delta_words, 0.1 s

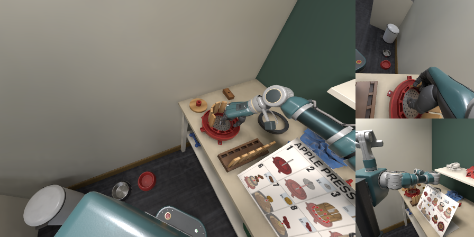R 238 519 359, 7 99 9, -97 5 26, 18, tips 15 24 125, 15 70 125, 6 43 74, -10 40 66, -21 39 60. Base. Camera 692, 0 80 60, 100 0 0

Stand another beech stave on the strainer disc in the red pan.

R right 17 near 22 tipaway 1 cw 9t500500500i501500500m500500500r500501500l500500500
